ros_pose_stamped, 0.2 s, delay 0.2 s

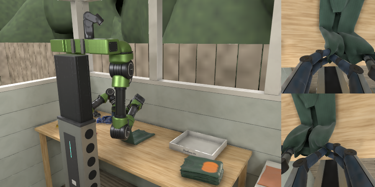R 303 -34 981, -13 10 -99, -2 -99 -10, 0, tips 0 -10 144, 12 3 147, -12 2 146. L 303 86 980, -13 -10 -99, 2 -99 10, 0, tips 0 12 145, 12 -3 147, -12 -3 147. Base. Camera -896 -1204 1659, 73 63 -25, 65 -76 -2
right_pose: {position: {x: 0.3031, y: -0.0342, z: 0.9806}, orientation: {x: -0.997, y: 0.007, z: 0.065, w: 0.051}}
right_gripper: {position: 0.0000}
right_thumb: {thumb_x: 0.0000, thumb_y: -0.0105, thumb_z: 0.1440}
right_index: {index_x: 0.0115, index_y: 0.0030, index_z: 0.1466}
right_middle: {middle_x: -0.0115, middle_y: 0.0021, middle_z: 0.1458}
left_pose: {position: {x: 0.3034, y: 0.0856, z: 0.9801}, orientation: {x: 0.997, y: 0.004, z: -0.063, w: 0.051}}
left_gripper: {position: 0.0000}
left_thumb: {thumb_x: 0.0000, thumb_y: 0.0117, thumb_z: 0.1448}
left_index: {index_x: 0.0115, index_y: -0.0031, index_z: 0.1467}
left_middle: {middle_x: -0.0115, middle_y: -0.0033, middle_z: 0.1467}
base: {forward: 0.0000, left: 0.0000, turn_left: 0.000}

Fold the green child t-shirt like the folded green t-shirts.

right_pose: {position: {x: 0.4046, y: -0.0365, z: 0.9929}, orientation: {x: -0.995, y: 0.008, z: 0.089, w: 0.050}}
right_gripper: {position: 0.0005}
right_thumb: {thumb_x: 0.0000, thumb_y: 0.0095, thumb_z: 0.1334}
right_index: {index_x: 0.0115, index_y: -0.0142, index_z: 0.1373}
right_middle: {middle_x: -0.0115, middle_y: -0.0133, middle_z: 0.1374}
left_pose: {position: {x: 0.4050, y: 0.0840, z: 0.9923}, orientation: {x: 0.995, y: 0.002, z: -0.087, w: 0.049}}
left_thumb: {thumb_x: 0.0000, thumb_y: -0.0109, thumb_z: 0.1332}
left_index: {index_x: 0.0115, index_y: 0.0151, index_z: 0.1372}
left_middle: {middle_x: -0.0115, middle_y: 0.0148, middle_z: 0.1371}
